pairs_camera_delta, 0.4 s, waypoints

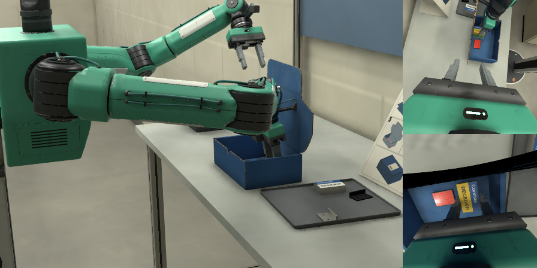R 203 78 1783, 20 92 33, 33 25 -91, 43. L 161 -217 1983, 23 91 -35, -95 13 -29, 50. Base. Camera 602, -3 -96 -27

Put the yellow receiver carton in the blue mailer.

R: position x=+0 y=+15 z=+4 rotation rx=+0.1 ry=+0.1 rz=-0.1 grip=+14 | L: position x=-1 y=+0 z=+1 | base forward=+0 left=+0 turn_left=+0.0
